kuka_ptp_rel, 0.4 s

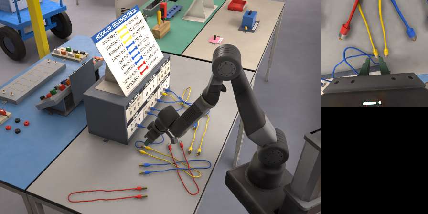R joints -55 38 108 -56 14 78, 433 382 49, 42 23 -88, -48 88 0, 26. Torso joints 451. Camera -656 863 1136, 72 -36 -60, -44 -90 0

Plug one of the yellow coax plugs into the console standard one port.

PTP_REL {A1 0.57, A2 3.31, A3 -0.14, A4 -12.47, A5 -0.26, A6 14.93}
